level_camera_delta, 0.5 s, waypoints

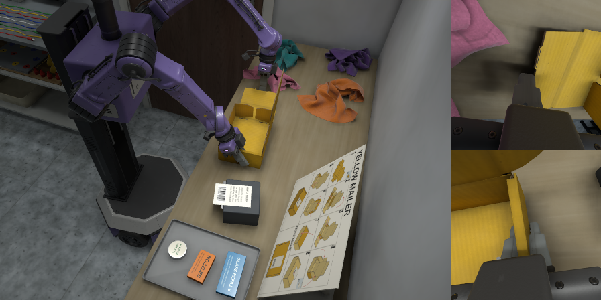R 79 940 745, 51 85 -14, -27 0 -96, 13. L 168 922 1123, -6 98 -21, -27 -21 -94, 0. Base. Camera 1766, 1 76 64, 100 -1 0

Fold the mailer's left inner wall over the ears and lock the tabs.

R503504500500500498495 L492480471472500508500 B500500500
